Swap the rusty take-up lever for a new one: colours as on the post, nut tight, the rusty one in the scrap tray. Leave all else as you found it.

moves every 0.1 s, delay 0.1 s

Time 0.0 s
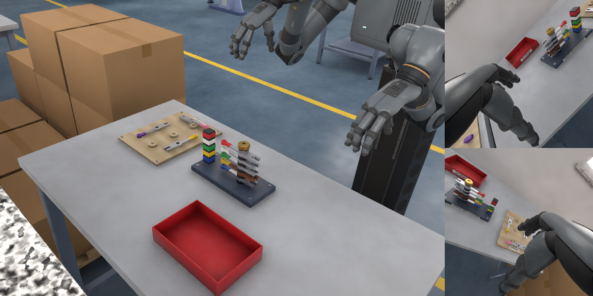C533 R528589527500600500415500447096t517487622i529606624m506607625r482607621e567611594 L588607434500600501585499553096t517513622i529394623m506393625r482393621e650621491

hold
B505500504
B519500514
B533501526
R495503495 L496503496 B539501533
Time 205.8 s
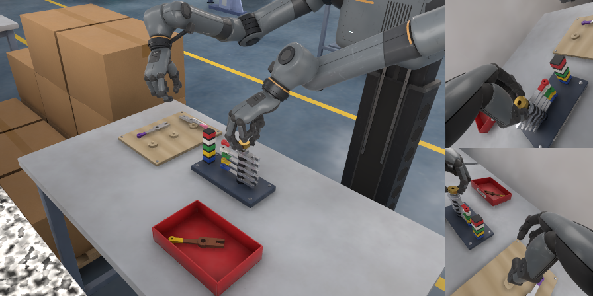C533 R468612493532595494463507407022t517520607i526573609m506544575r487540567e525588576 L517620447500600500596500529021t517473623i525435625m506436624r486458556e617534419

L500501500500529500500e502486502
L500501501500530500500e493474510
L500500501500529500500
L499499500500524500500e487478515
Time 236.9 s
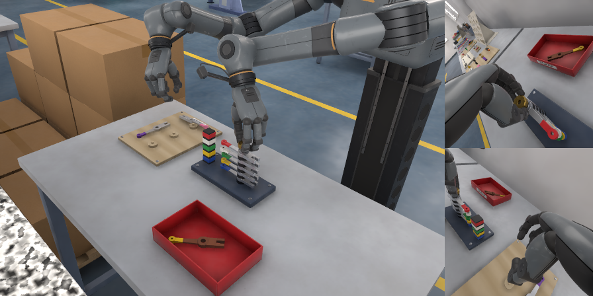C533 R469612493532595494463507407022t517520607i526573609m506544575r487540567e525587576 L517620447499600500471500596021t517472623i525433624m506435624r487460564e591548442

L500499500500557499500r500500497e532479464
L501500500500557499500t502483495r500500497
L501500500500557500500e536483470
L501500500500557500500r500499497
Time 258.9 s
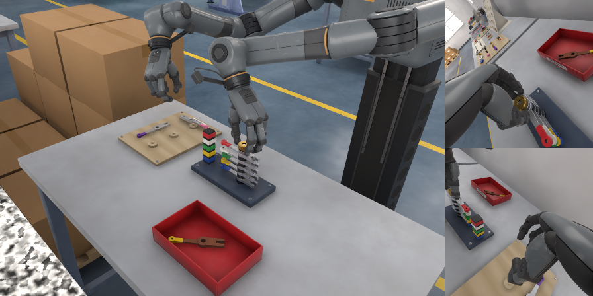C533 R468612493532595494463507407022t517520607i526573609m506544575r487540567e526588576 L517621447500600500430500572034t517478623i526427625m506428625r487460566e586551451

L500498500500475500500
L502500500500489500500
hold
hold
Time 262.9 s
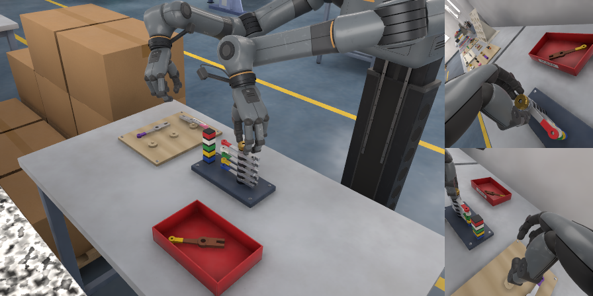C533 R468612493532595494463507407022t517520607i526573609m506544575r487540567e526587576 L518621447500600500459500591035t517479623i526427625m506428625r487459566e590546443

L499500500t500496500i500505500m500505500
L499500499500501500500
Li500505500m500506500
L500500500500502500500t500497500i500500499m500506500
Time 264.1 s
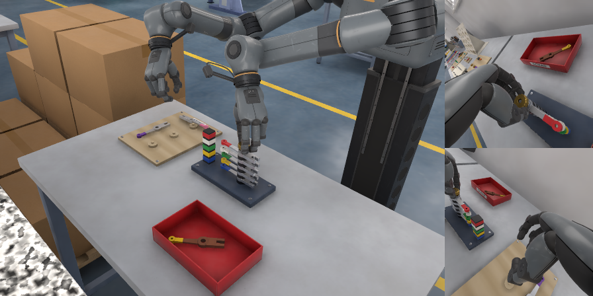C533 R469612493532595494463507407022t517520607i526573609m506544575r487540567e525587576 L518621447500600500479500598021t518471623i525432624m506436624r487460564e592545440

L498499500500514500500t501479493i499511497m500511495r500500497
L498499500500514501500t501478492i499512496r500500497
L498499500500512501500i499513497
L499500500500500500500t500479493m500510496r500499497
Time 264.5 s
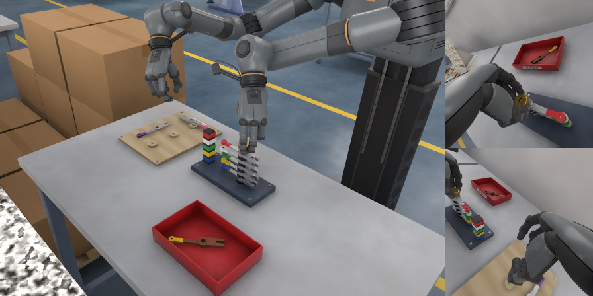C533 R469612493532595494463507407022t517520607i526573609m506544575r487540567e526587576 L518621447500600500498500600020t519471623i526431624m506438624r487460560e595542436

hold
hold
Lm500509496r500499499
hold
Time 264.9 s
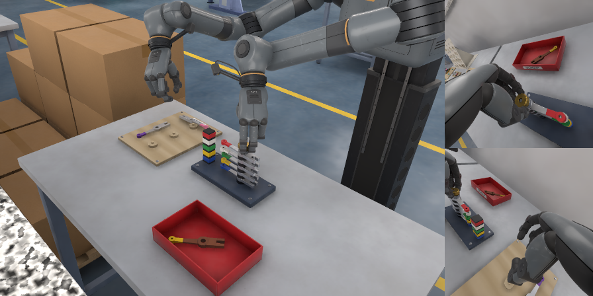C533 R468612493532595494463507407022t517520607i526573609m506544575r487540567e526587576 L518621447501600500495500600020t518471623i526431625m506438624r487459557e595542436

hold
L498500500500503500500
L499500500500506500500
L499500500500508500500
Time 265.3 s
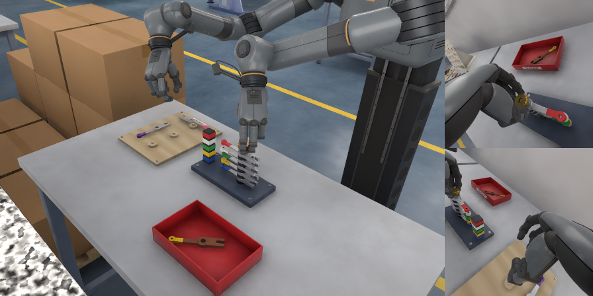C533 R469612493532595494463507407022t517520607i526573609m506544575r487540567e526587576 L518621447501600500498500600020t518471623i526431625m506438624r487458557e595542436

L498500500500508500500
L498500500500506500500t498479493i499514496r500499499
L499500500500500500500
hold
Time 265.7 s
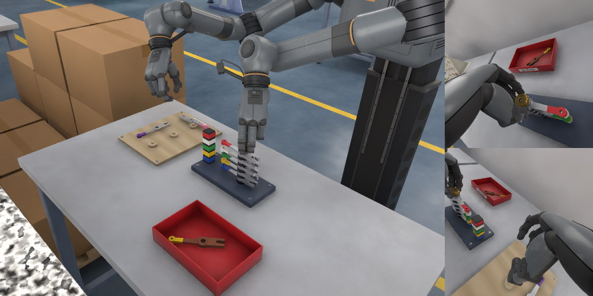C533 R469612493532595494463507407022t517520607i526573609m506544575r487540567e526587576 L519621447501600500506500600020t519471623i526431625m506438624r486457556e597541434

L499500500t500477492i499517496m500510497
hold
hold
L500500500500500500500t505477492i499516495
hold
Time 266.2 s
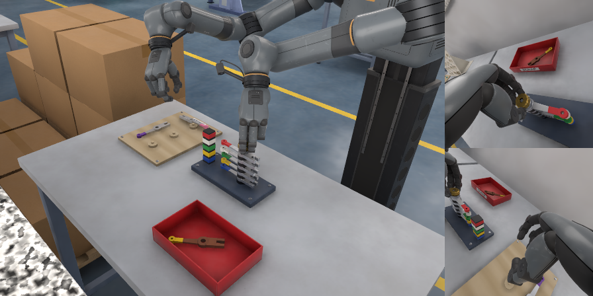C533 R469612493532595494463507407022t517520607i526573609m506544575r487540567e526587576 L519621447501600499504501600016t513469622i525432625m506442624r486457556e597541434

hold
Lt507477492i499516495m500505497
hold
R500498500t500495501i500505500 L498500501t503488497i499508498m500503499
R499495500t500489508i501511507 L497500501501499501500t499500500i500501500m500500501
R499492500 Lt499501500i500499500m500499500
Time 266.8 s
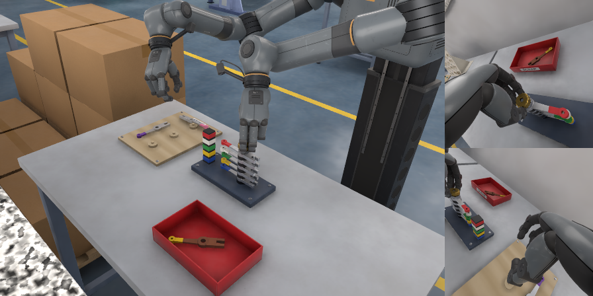C533 R469611493532595494463507407026t517517608i527576610m506544575r487540567e526587576 L519621447501600499504501600016t514470623i525431625m506442624r486457556e597541434

R499492500t500494505 L498500501501498501500t500501500i500499500m500498500
R499492500i500501501 L498496501500502500500t500501500i500498500m500498500
R500492500 L498488501500509500500t500502500i500498500m500497500
R500491500 L500477500500513500500t501509500i501492499m500486500r500502504
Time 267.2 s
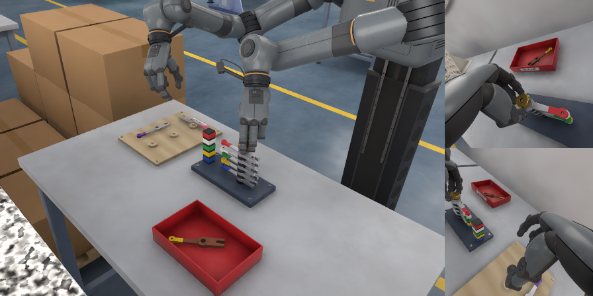C533 R468607493532595494463507407039t517509615i527584616m506544575r487540567e525586576 L519620447500600500506500600021t513472623i526429625m506439624r486457556e597541434

R500490500 L502465498500513500500t503514501i501487500m500479499r500503506
R501493500 L512463491500514500500t503517501i501485500m500478500r500502508e525472481
R501497500 L525467481500516500500i501492500m500488500
L535476472500519500500i500499500r500500504
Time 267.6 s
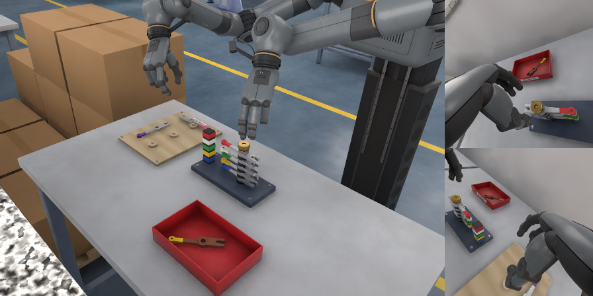C533 R468604494532595494463507407038t517509615i527584616m506544575r487540567e524585576 L522606445500600500527500596055t516487624i527414625m506416624r487460563e604532428

L540486467500521500500
L542493466500520500500t501501500r500500502
L543494467500519500500e567491481
L540494470500517499500e564492488
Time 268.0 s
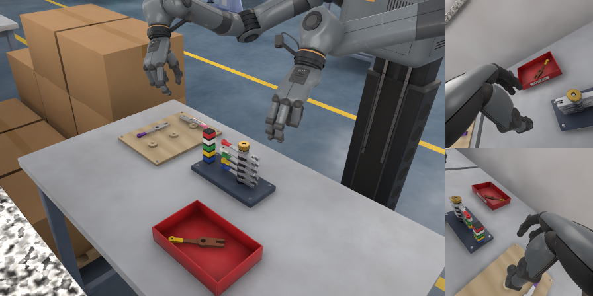C533 R469604493532595494463507407038t517509615i527584616m506544575r487540567e524585576 L539600430499600500554501584060t517491624i527415625m506415624r487460566e629526414

L536494472500515499500e558495494
L530495476500513500500e548497499
L522497482500512500500
L512498490500509500500
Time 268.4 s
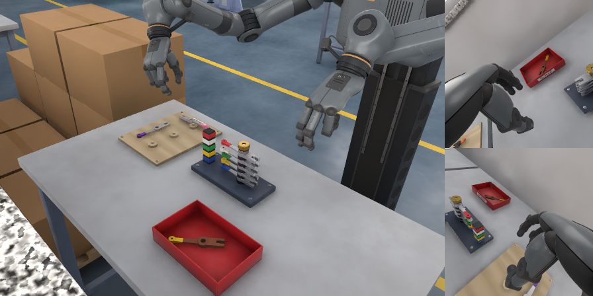C533 R469604493532595494463507407038t517509615i527584616m506544575r487540567e524585576 L554598419499600500573501568060t517491624i527415625m506415624r487460567e658523411

hold
L500500500
hold
hold
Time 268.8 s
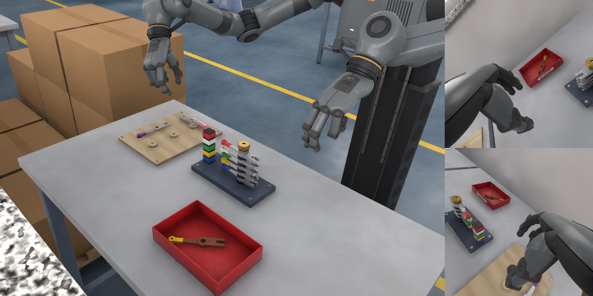C533 R468604493532595494463507407038t517509615i527584616m506544575r487540567e524585576 L555598418499600500576501565060t517491624i527415625m506415624r487460567e660523412

hold
hold
R500499500 L501500499
R500499500
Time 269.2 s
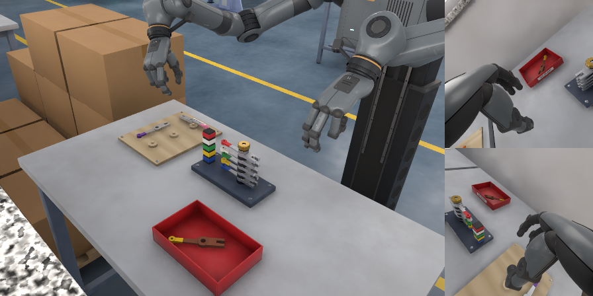C533 R469604493532595494463507407038t517509615i527584616m506544575r487540567e524585576 L555598418499600500576500565060t517491624i527415625m506415624r487460567e660523412

hold
hold
hold
hold
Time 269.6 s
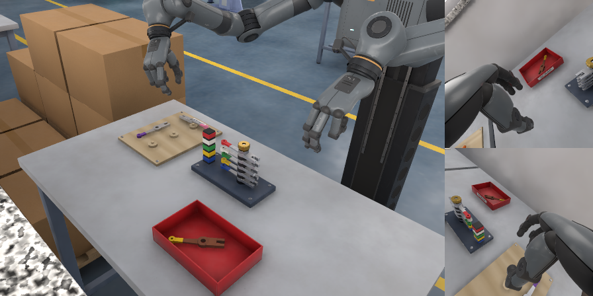C533 R469604493532595494463507407038t517509615i527584616m506544575r487540567e524585576 L556598417499600500576500565060t517491624i527415625m506415624r487460567e660523412

hold
hold
hold
hold
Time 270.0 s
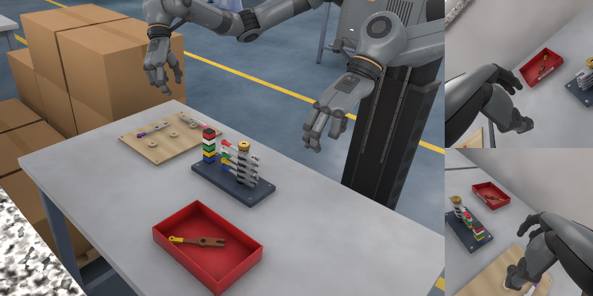C533 R468604493532595494463507407038t517509615i527584616m506544575r487540567e524585576 L556598417500600500576500565060t517491624i527415625m506415624r487460567e660523412

done
